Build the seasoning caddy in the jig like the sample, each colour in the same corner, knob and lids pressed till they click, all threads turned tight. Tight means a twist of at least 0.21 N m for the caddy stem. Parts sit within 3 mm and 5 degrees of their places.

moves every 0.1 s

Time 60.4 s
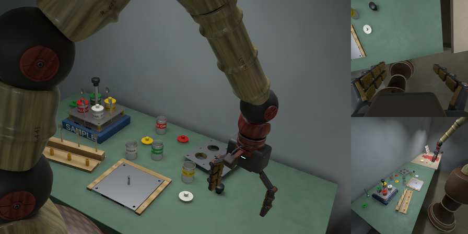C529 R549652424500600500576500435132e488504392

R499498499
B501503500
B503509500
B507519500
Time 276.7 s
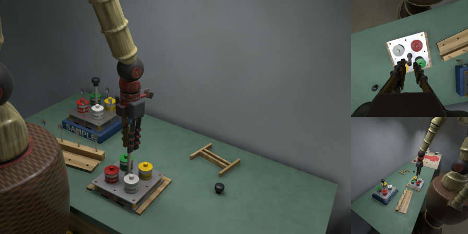C529 R473669507500600500426500568024e431508480

R529485501500492500500
R538495501500490500500
R544505501500488500500
R548510500500487500500
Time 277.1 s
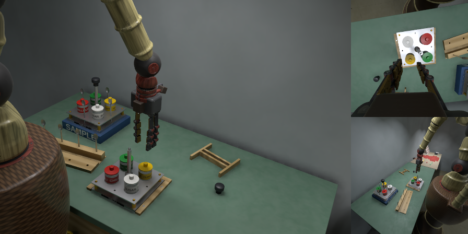C529 R487666507500600500418500557050e437510479

R549514500500486500500
R549516500500485499500
R548518500500485499500
R548517501500486499500
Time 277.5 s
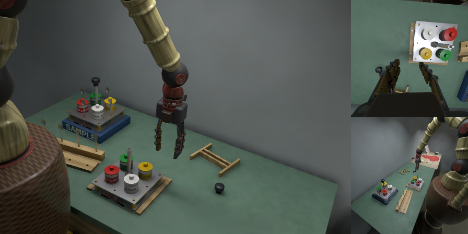C529 R508673507499600500408499539061e452519481

R548517501500486499500
R548517502500486498500
R547518501500486498500
R547518501500486498500
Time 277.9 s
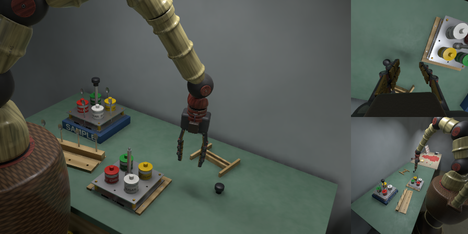C529 R528681506499600500402499520061e466532482

R548517501500485499500
R547517502500485499500
R541521502500486498500
R534525501500487498500
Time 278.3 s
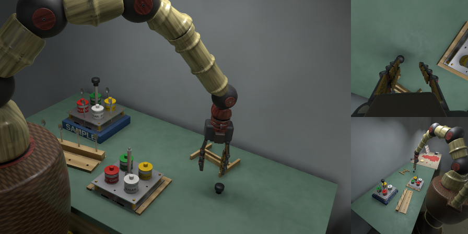C529 R548690506499600500400499500061e477546482

R523524501500488499500
R516520501501491499500
R508514500501494499500
R503509500500496498500
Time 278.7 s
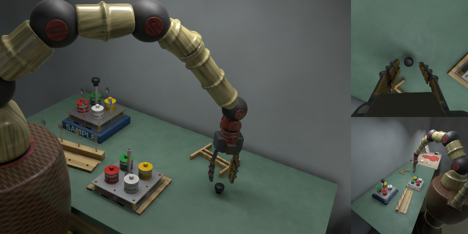C529 R556699505499600500401499486061e483557483

R500503500
hold
hold
hold
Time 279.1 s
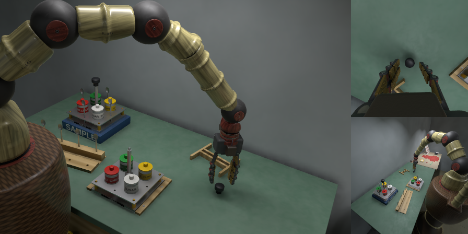C529 R556700505500600500401500484061e483558483

hold
hold
R498497500
hold
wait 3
